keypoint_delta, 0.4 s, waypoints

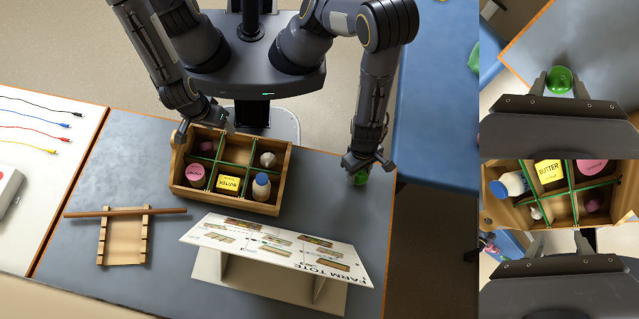R -80 908 532, 36 93 11, -87 29 39, 60. L 322 1060 448, 12 97 -19, -86 1 -51, 48. Base. Camera 1892, -3 90 43, 100 3 0

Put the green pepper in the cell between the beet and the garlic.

R501499499500501500499501500 L500500501503500501496501496 B499500500
